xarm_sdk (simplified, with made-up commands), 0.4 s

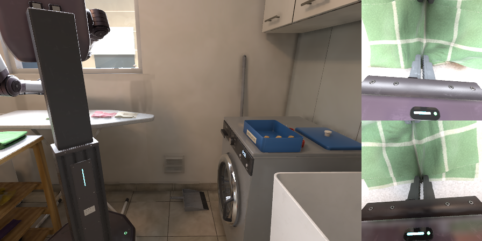R 569 -144 43, -13 11 -99, 63 78 0, 6. L 477 -76 44, 14 -11 -98, -61 -79 0, 4. Base. Camera -975 153 407, 72 -63 -30, -66 -75 0
right.set_servo_cartesian([569.2, -143.8, 43.3, 179.8, -9.9, 141.0])
right.set_gripper_position(48)
left.set_servo_cartesian([476.9, -76.4, 44.3, 179.8, -10.5, -37.5])
left.set_gripper_position(32)
base.move(0.0, 0.0, 0.0)

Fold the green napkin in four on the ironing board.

right.set_servo_cartesian([567.2, -146.1, 38.6, 180.3, -9.9, 141.0])
right.set_gripper_position(59)
left.set_servo_cartesian([475.9, -75.6, 39.5, 179.8, -9.8, -37.2])
left.set_gripper_position(39)
